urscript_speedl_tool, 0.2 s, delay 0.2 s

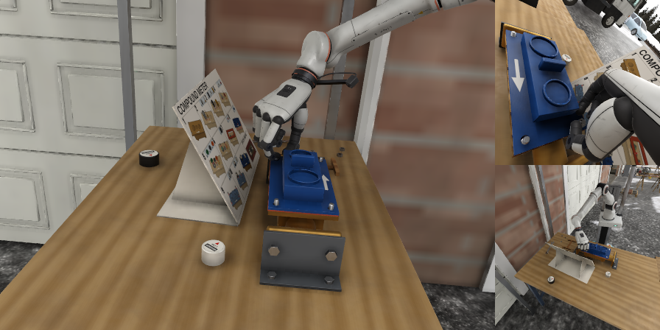R 104 406 978, -3 100 -3, -72 -4 -70, 3, tips 24 48 155, 25 85 157, 9 61 105, -14 57 94, -30 55 84. Base. Camera 516, 2 40 92, 100 -6 0

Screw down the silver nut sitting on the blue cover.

speedl(in_tool([-0.079, 0.043, 0.000, 0.01, -0.01, -0.08]), a=5)
rq_move(250)
set_thumb([0.000, 0.000, 0.000])
set_index([0.000, 0.000, 0.000])
set_middle([0.000, 0.000, 0.000])
set_ring([0.000, 0.000, 0.000])
set_little([0.000, 0.000, 0.000])
set_base([0.000, 0.002, 0.00])
